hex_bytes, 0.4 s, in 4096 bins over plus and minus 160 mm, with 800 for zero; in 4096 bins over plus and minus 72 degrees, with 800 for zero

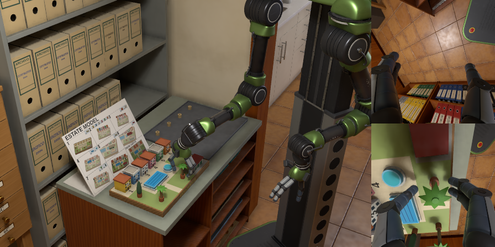R -12 1242 1635, 2 100 0, 87 -1 -50, 60, tips 0 -39 146, 12 38 147, -12 38 147. L 401 1172 1371, -38 90 -21, 79 43 44, 126, tips 0 75 145, 12 -74 147, -12 -74 147. Base. Camera 2095, 0 52 85, 100 0 0

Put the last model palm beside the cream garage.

8098056688027FC80181A800800800800800800800800800800800800800800800000800800800800800800800800800800800800
